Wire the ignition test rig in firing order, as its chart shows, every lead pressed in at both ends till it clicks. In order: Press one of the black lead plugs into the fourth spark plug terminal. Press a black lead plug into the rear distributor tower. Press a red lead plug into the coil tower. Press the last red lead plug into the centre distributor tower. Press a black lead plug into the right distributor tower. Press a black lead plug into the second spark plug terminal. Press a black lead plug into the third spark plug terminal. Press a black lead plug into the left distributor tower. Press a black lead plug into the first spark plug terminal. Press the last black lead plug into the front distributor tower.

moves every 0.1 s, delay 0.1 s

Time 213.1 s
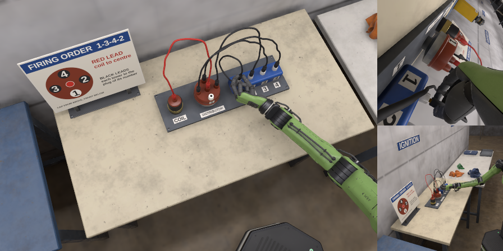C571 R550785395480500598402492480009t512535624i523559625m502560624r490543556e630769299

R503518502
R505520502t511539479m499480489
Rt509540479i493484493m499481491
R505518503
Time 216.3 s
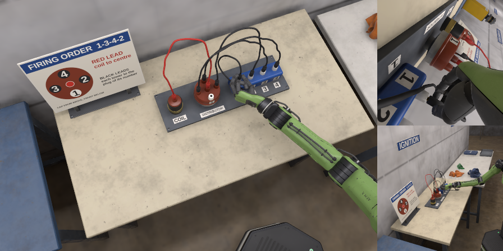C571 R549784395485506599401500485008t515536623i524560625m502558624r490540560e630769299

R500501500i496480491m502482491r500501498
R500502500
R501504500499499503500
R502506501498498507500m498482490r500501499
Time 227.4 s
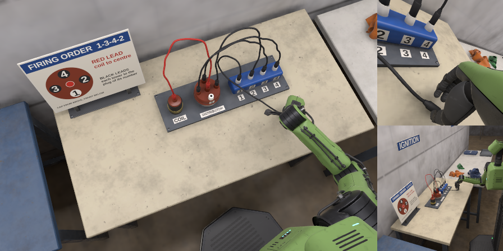C571 R597804365507600495544501590023t515527624i524566625m506566625r490540566e635773296

R500513499500500502500
R500507499
hold
hold
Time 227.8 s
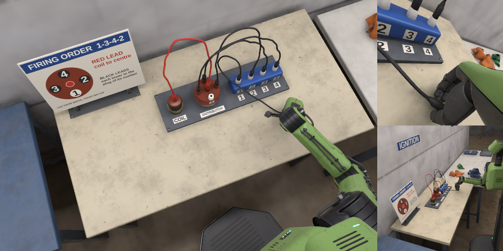C571 R597807365505600496544501590023t515527624i524566625m506566625r490540566e636773293

Rt500503500i500497500m500496500
Rt500504500i500491500m500495500
Rt500504500i500496500m500495500
R500504499t500504500i500495500m500495500
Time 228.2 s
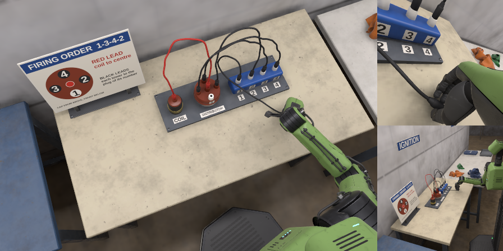C571 R597807365505600496544501590017t515530624i524563626m506562625r490540566e636773293

Rt500504500i500494500m500496500
Rt500506498i499496499m500496498
Rt502521492i498489496m499490494r500500498
Rt504533484i497483492m499483490r500500497
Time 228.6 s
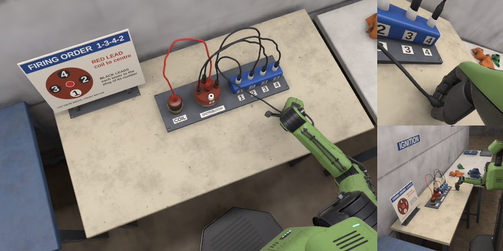C571 R597807366505600496544501590012t515533624i524561626m506560626r490540566e636773294

Rt504535482i497482492m499481490r500500497
Rt504535482i497481492m498480490r500500497
Rr500500497
Rm496480489r500500497
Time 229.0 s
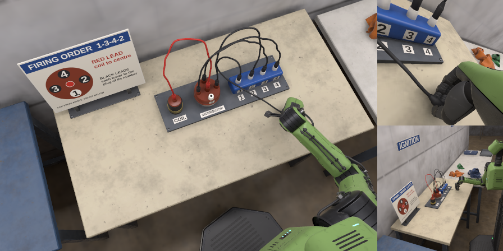C571 R597807365505600496544501590009t516535623i523559625m509559625r490540562e636773293

Rr500500497
R500501499500500500500t503532484i498483493m496481490r500501497
R498491499503498500500
R495479499506495501500t503531485i498484494m499482491r500501498
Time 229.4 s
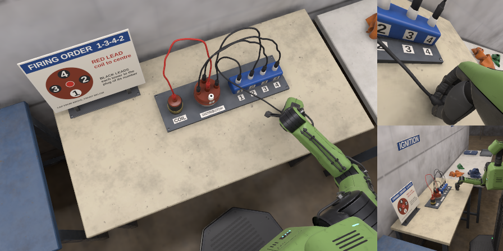C571 R597807365505600497544501590009t516535623i524560625m503558625r490541558e636773293

R487467499511491504500
R480462499515489508500t502532484i496483493m505486493r500501499
R472462499517487512500
R467465500518486516500t500531485r500502499
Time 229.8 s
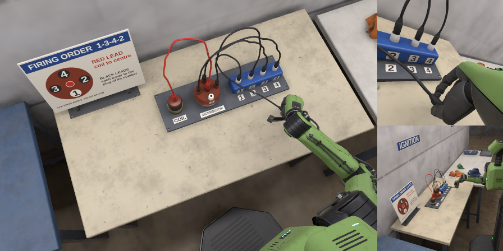C571 R591794366497599514532488594009t517535623i523560625m503557624r490542556e641771293

R463470501516486518500
R461473501514487521500t499530486i498483493
R461477502512488523500t498529486m500486492
R461479502511489525500t498529487i497484494m500486493
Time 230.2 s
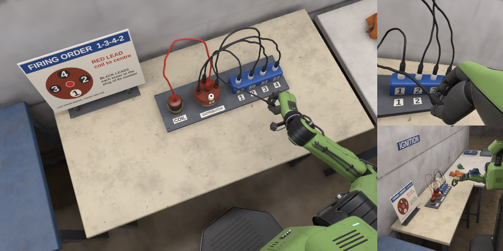C571 R575781367468589532520473594009t518535623i524560625m505558625r490544556e646768292

R462482503508490526500t498528487i497485494
R463484503506491527500
R464487504504493528500
R465489504502495528500t499527488
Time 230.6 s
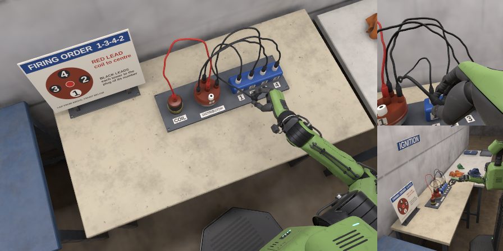C571 R558773368435567535518469593009t516535623i524560625m505559625r490544556e645770289

R466491505501496528500
R466493505499497529500t499526488
R465496505497499528500i497486494
R463497506496500527500
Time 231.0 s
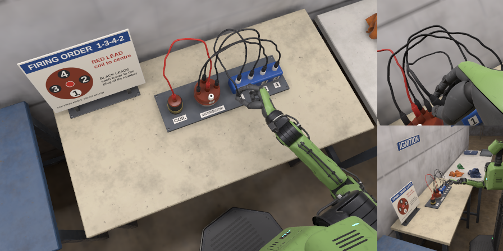C571 R544769370412536531524477594009t516535623i524560625m505559625r490544556e633778284

R463500507494501524500t499528487i497485494m501484491
R464503507493501520500t500530486m500483491
R469505506493501514500i496485494m499483491
R476506506494501509500
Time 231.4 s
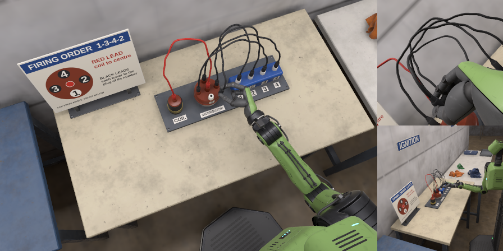C571 R528768373405509530530494595009t514535623i524559625m504559625r490544556e613785280

R487505504i497484493
R496502501498500501500t503531485i498483493m501483491
hold
R500500499500500500500
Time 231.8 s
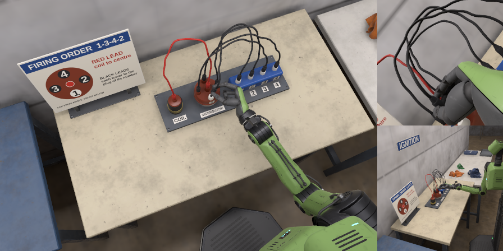C571 R523769374405505531531500595008t513535623i523558625m507559625r490544556e604786279

R500500500t504531486i497485494
Rt504530486i497487494m497483491
Rt504529487i498487495m497483492
Rt504528488i498488495
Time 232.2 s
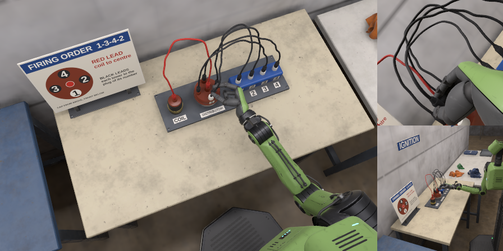C571 R523769374405505531531500595009t512535623i523558625m506560625r490544556e604786279

hold
Rt504527489
R498503501499500498500m500484492
R495508502498501495500
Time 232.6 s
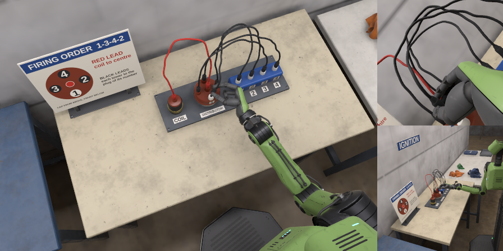C571 R523770374405505531531500595009t513534623i522558625m506559625r490544556e604786279

R494511502498500495500t504527488
R497512501
R500510501
R501508500
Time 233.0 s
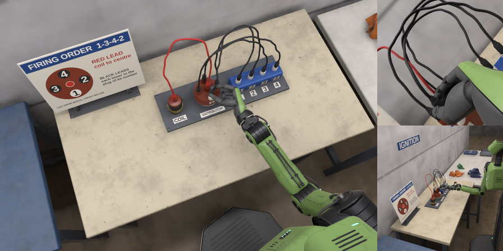C571 R522774375405511531531500595009t514534624i523558625m508559625r490544556e602786279

R500506500
R500506500
R500505500
R500504500
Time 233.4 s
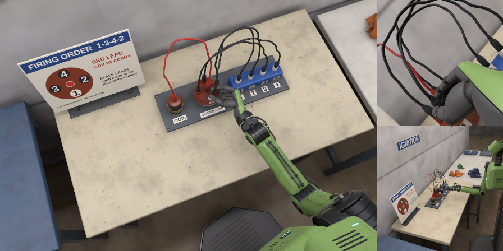C571 R522777375405510531531500595009t514534623i523558625m508559625r490544556e602786279

hold
hold
hold
R499503500t503528488m497483492
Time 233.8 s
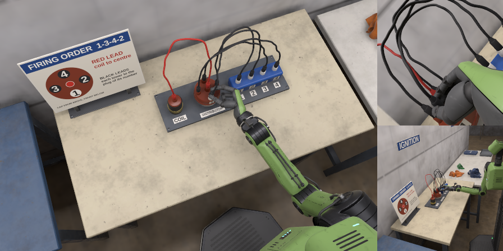C571 R522777375405510531531500595009t515535623i523559625m508559625r490544556e602786279

R500504500
hold
hold
R498503500
